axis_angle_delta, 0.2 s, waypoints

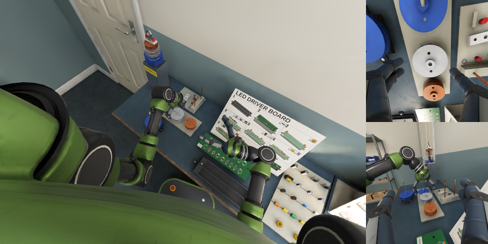R 418 -12 221, 53 85 0, 85 -53 0, 126, tips 0 -75 146, 12 74 147, -12 74 147. L 526 217 72, -1 1 -100, 85 -52 -1, 92, tips 0 55 145, 12 -54 147, -12 -54 147. Camera 94 21 848, 43 15 -89, 33 -94 0

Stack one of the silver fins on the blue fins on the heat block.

right position: 0.0 0.0 0.0; thumb: 0.0 0.0 0.0; index: 0.0 0.0 0.0; middle: 0.0 0.0 0.0
left position: 0.4 -0.2 -0.4; rotation: -0.39 -0.91 -0.09 0.4; gripper: 9.2; thumb: 0.0 0.0 0.0; index: 0.0 0.0 0.0; middle: 0.0 -0.1 0.0
